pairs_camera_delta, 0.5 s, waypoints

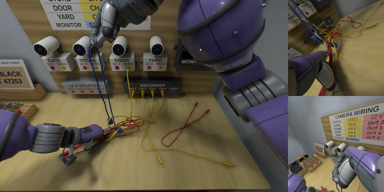R -120 -117 282, -62 72 32, -37 -63 69, 0, tips 18 39 107, 19 51 109, 7 45 62, -10 43 56. L -195 212 522, -1 75 66, -58 53 -62, 52, tips 17 -27 106, 26 -144 96, 6 -43 74, -10 -40 66. Base. Head 0 43. Camera 514, 0 -74 -68

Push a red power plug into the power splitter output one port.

R: position x=-4 y=-37 z=-22 rotation rx=-0.1 ry=-2.6 rz=-2.5 thumb thumb_x=+1 thumb_y=+12 thumb_z=-8 index index_x=+2 index_y=-11 index_z=-8 middle middle_x=+0 middle_y=+0 middle_z=+0 ring ring_x=+0 ring_y=+0 ring_z=+0 | L: position x=+0 y=+1 z=+0 rotation rx=-0.1 ry=-0.1 rz=+0.1 grip=-1 thumb thumb_x=+0 thumb_y=+0 thumb_z=+1 index index_x=+0 index_y=+1 index_z=+1 middle middle_x=+0 middle_y=+0 middle_z=-1 ring ring_x=+0 ring_y=+0 ring_z=-1 | base forward=+0 left=+0 turn_left=+0.0
